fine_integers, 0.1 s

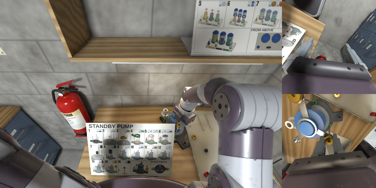R 394 -199 191, 2 0 -100, -84 -54 -1, 26. L 136 387 178, 0 -1 -100, -30 95 -1, 94. Base. Camera 22 2 769, 72 1 -69, 1 -100 0
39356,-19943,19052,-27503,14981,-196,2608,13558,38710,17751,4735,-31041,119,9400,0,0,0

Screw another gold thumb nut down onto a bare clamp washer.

39258,-19914,18818,-23157,21040,-81,35,13560,38687,17774,4736,-31043,117,9400,-10,13,1
